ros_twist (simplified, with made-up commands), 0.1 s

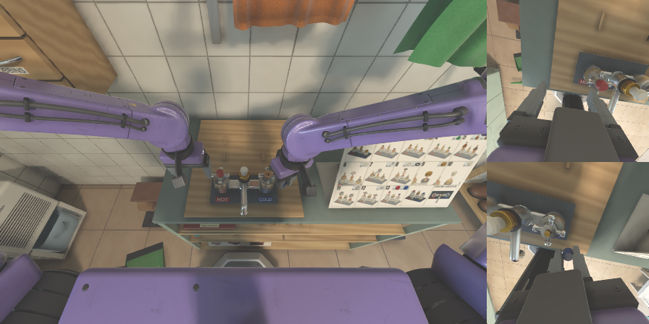R 361 -119 142, 0 0 -100, 41 -91 0, 21. L 379 145 168, 5 -1 -100, 0 -100 1, 80. Base. Head 0 57. Camera 120 1 628, 54 0 -84, 0 -100 0

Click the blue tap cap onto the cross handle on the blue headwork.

right_twist: {linear: {x: 0.067, y: 0.086, z: 0.047}, angular: {x: -0.03, y: -0.06, z: -0.58}}
right_gripper: {position: 0.009}
left_twist: {linear: {x: 0.000, y: 0.000, z: 0.000}, angular: {x: 0.00, y: 0.00, z: 0.00}}
left_gripper: {position: 0.080}
cmd_vel: {linear: {x: 0.000, y: 0.000}, angular: {z: 0.00}}
head: {pan: 0.00, tilt: 0.00}
